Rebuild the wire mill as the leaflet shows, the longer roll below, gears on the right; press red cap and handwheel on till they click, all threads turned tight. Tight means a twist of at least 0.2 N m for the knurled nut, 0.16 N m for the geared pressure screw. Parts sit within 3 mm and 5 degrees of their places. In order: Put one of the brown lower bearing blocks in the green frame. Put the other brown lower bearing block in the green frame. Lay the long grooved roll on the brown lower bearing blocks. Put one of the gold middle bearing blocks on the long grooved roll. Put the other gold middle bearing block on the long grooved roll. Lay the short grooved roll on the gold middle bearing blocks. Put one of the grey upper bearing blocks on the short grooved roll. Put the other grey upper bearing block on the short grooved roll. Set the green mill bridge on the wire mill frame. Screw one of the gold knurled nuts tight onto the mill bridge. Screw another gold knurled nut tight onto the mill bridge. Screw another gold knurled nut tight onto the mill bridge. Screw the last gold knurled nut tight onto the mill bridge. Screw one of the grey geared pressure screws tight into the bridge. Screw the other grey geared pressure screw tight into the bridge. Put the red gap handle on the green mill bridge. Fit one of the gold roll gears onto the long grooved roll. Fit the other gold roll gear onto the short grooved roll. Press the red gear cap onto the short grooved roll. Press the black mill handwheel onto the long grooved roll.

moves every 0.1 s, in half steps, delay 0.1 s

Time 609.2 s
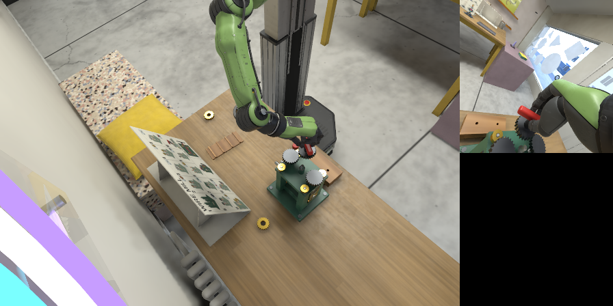C559 R531692366526596493595475519011t515531624i524557625m507558625r490543555e483619424

R519494549505448513500
R518492547506448510500
R517492546507448508500
R518490543508448507500t503519493m499493497
R517488541511448503500
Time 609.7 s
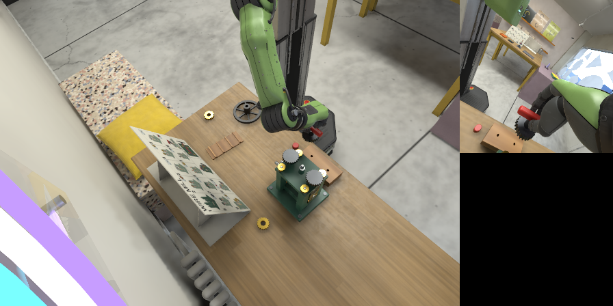C559 R536691379516598508577482561011t515531624i524557625m506558625r490543555e497611417

R518486538512450500500
R513488530511460498500
R509492520509474499500
R503496510504488500500
hold
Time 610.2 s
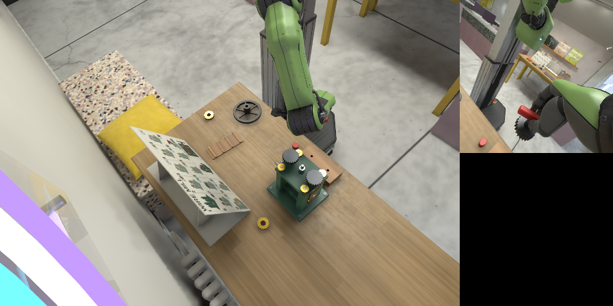C559 R539688387510597521551476582011t515532624i524557625m506558625r490543555e511609412

hold
hold
hold
B507500500
B519500499
B532500499
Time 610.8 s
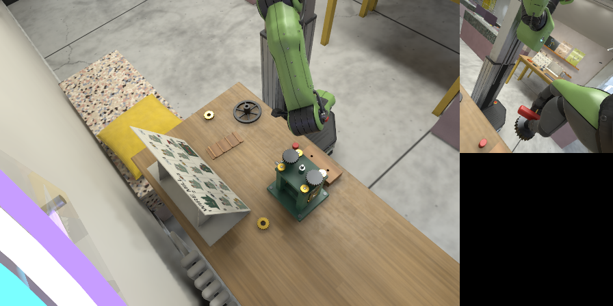C559 R539688387511597521551476583011t515532624i524557625m506558625r490543555e513609411

B544500499
R508502493 B554500499
B560500499
B563500499
B563500498
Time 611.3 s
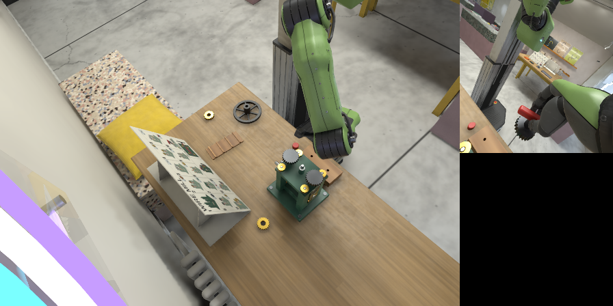C559 R554688368511597522552476582011t515532624i524557625m506558625r490543555e527609393

B560500498
B554500498
B546500498
B535500499
B521500499
